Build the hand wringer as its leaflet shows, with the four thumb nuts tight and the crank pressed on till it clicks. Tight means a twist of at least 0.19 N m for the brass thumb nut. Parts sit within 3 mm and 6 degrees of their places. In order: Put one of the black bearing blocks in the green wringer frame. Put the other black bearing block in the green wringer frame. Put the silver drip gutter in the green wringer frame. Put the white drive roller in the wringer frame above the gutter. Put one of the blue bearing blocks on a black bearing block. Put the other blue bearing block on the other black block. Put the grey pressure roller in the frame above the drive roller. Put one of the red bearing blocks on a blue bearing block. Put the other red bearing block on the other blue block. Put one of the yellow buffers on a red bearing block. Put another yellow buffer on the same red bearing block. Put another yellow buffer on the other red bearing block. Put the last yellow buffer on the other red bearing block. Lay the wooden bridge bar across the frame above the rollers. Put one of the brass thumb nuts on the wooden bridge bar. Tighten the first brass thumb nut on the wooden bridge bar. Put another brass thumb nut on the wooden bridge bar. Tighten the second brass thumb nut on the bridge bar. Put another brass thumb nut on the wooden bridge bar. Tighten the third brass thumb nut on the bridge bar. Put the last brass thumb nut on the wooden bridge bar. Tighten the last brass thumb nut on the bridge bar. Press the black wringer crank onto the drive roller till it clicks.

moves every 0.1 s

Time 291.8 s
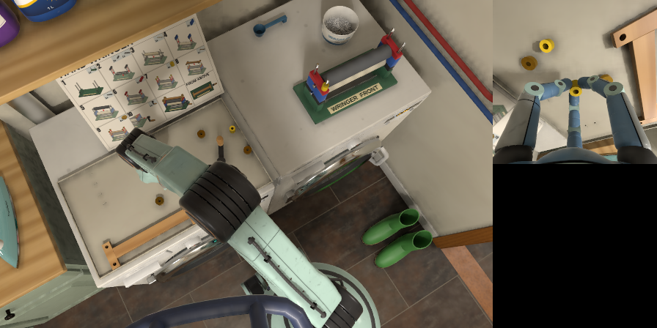C573 R443764324500600501450501414012t500487644i513506645m486506645e495646281

R537470527500515500500
R538471528500516500500
R538472527500516499500
R537472527500515499500
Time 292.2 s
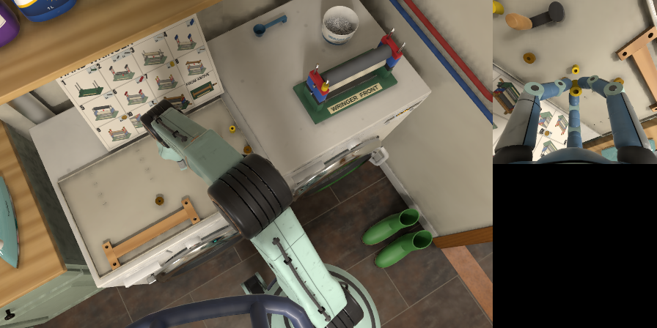C573 R460751336500600501431500428012t500487644i513506645m486506645e507639281

R537471527500515500500
R538471527500516500500
R538472528500516499500
R537472528500515499500
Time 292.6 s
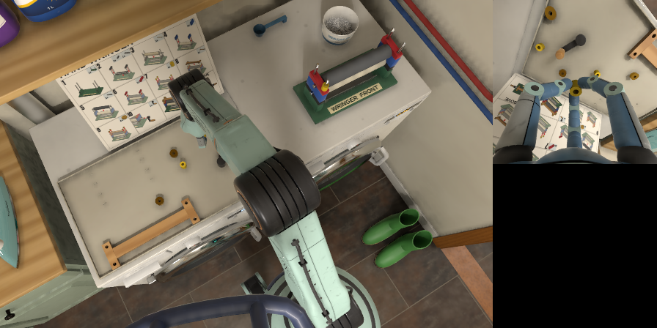C573 R476739348500600501416500446012t500487644i513506645m486506645e516635282

R537472528500515499500
R538472527500516500500i488496495
R538472526500516500500
R533475524500514499500
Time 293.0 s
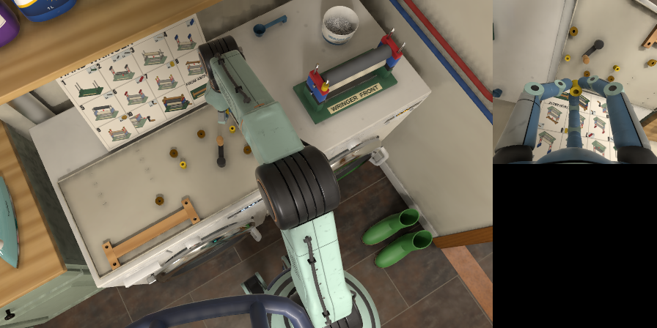C573 R493726360500600500405500468013t500487644i513507646m486506645e524634284

R526481519500511499500
R517488513500507500500
R507494506
hold
